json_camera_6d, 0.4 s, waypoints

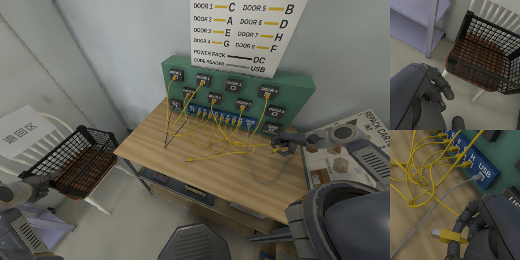R 375 98 605, -29 74 60, -29 -67 68, 2, tips 17 34 106, 19 58 109, 7 45 63, -10 42 56, -22 42 51. L -523 171 485, 10 -11 99, 88 -46 -14, 14, tips 17 -27 107, 17 -68 108, 7 -43 74, -10 -40 66, -22 -39 59. Base. Head -9 48. Camera 648, 0 -67 -74
{"right": {"position": [0.375, 0.098, 0.605], "rotation": [-0.911, -0.023, -0.412, -0.292, -0.671, 0.682], "gripper": 0.002, "thumb": [0.017, 0.034, 0.106], "index": [0.019, 0.058, 0.109], "middle": [0.007, 0.045, 0.063], "ring": [-0.010, 0.042, 0.056], "little": [-0.022, 0.042, 0.051]}, "left": {"position": [-0.523, 0.171, 0.485], "rotation": [-0.466, -0.883, -0.045, 0.878, -0.456, -0.142], "gripper": 0.014, "thumb": [0.017, -0.027, 0.107], "index": [0.017, -0.068, 0.108], "middle": [0.007, -0.043, 0.074], "ring": [-0.010, -0.040, 0.066], "little": [-0.022, -0.039, 0.059]}, "base": [0.000, 0.000, 0.000], "head": [-0.164, 0.834]}

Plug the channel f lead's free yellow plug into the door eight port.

{"right": {"position": [0.387, 0.060, 0.603], "rotation": [-0.868, -0.496, -0.006, 0.288, -0.513, 0.809], "gripper": 0.000, "thumb": [0.020, 0.055, 0.093], "index": [0.023, 0.036, 0.093], "middle": [0.007, 0.044, 0.063], "ring": [-0.011, 0.042, 0.056], "little": [-0.021, 0.042, 0.051]}, "left": {"position": [-0.524, 0.171, 0.485], "rotation": [-0.468, -0.882, -0.046, 0.877, -0.458, -0.144], "gripper": 0.015, "thumb": [0.017, -0.026, 0.107], "index": [0.017, -0.068, 0.108], "middle": [0.007, -0.043, 0.074], "ring": [-0.010, -0.040, 0.065], "little": [-0.021, -0.039, 0.059]}, "base": [0.000, 0.000, 0.001], "head": [-0.167, 0.834]}
